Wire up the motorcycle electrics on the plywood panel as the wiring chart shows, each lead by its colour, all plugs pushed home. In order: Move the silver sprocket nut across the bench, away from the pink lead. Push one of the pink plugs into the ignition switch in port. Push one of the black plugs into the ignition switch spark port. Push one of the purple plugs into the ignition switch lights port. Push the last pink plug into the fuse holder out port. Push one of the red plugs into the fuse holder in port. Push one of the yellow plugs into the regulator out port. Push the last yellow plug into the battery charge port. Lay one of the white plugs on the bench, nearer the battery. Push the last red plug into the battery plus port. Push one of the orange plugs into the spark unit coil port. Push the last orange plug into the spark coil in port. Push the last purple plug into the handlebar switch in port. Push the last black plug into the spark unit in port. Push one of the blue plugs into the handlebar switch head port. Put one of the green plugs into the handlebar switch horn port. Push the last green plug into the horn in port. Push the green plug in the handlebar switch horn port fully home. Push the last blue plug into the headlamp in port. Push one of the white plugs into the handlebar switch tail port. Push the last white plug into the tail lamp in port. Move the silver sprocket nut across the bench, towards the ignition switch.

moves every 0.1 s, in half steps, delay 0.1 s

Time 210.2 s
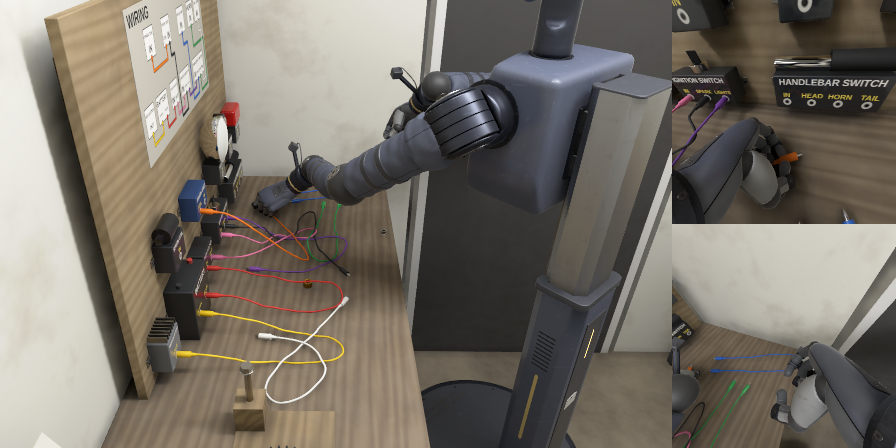C531 R539646605449584484499518598011t517529607i517566608m507543574r490540566l478539560e634613624 L454700602476586546589500546000t518465606i519444607m507457566r490460558l479460553e511638517

L500478500t501495497i501506497m500499498r500499498
L498472499t500496498i500505498m500499498l500499499
L500470500m500499499r499499499
L502482501m500499499r499498500
L500494500i501505497l500499500
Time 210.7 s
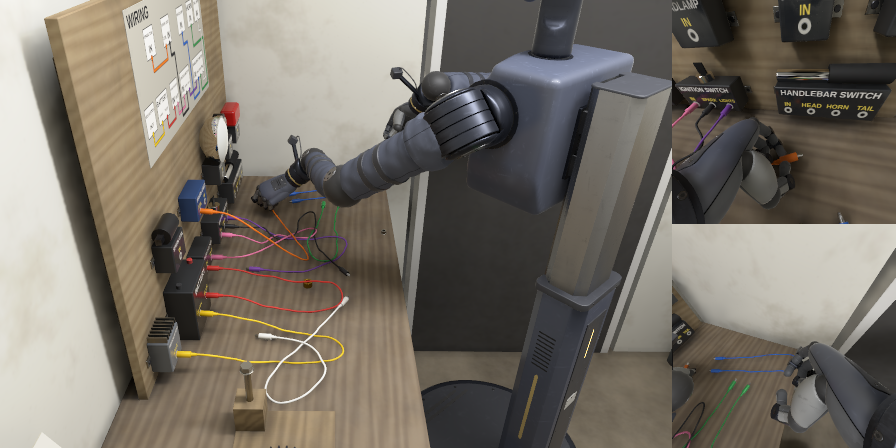C531 R539646605449584484499518598011t517529607i517566608m507543574r490540566l478539560e634613624 L454694602476586546589500546001t518465606i519444608m507455563r490458556l478459551e508638515

hold
hold
hold
L502474496e485494489
L505446494e474492480
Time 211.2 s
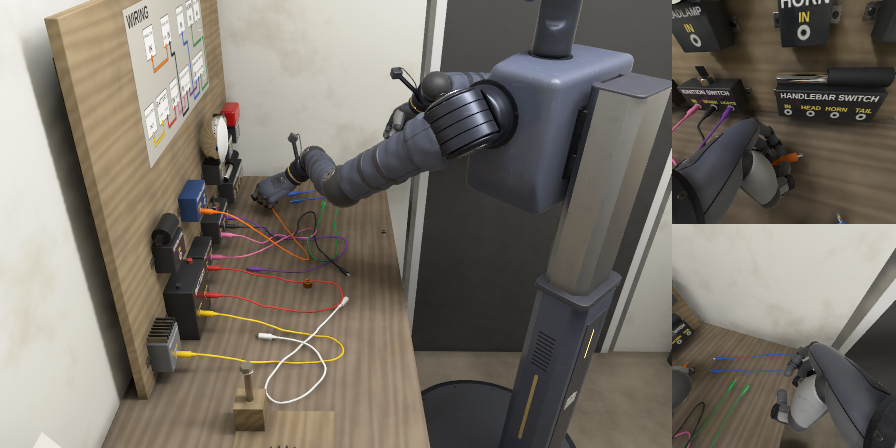C531 R539646605449584484499518598011t517529607i517566608m507543574r490540566l478539560e634613624 L454694602476586546589500546001t518465606i519444608m507455562r490457556l478458551e508638515

L517422486t501495498e471494467
L529408476t501494497i501507496e470496460
L534402467t501492496e471494461
L536404464t501491496i502509495e474492466
L535406461t501490495i502510494e476490471
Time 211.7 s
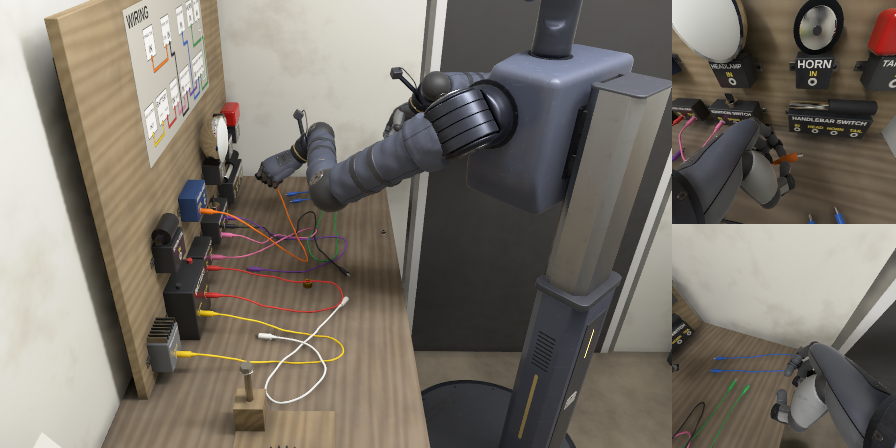C531 R539646605449584484499518598011t517529607i517566608m507543574r490540566l478539560e634612624 L461670596476586546589500546001t518465606i519444608m507455562r490457556l478458551e499636504

L530406457t501489494e477488474
L524408452e475484473
L520408445i502510494r500500499e473480472
L516410439e473478472
L511410437e464464468
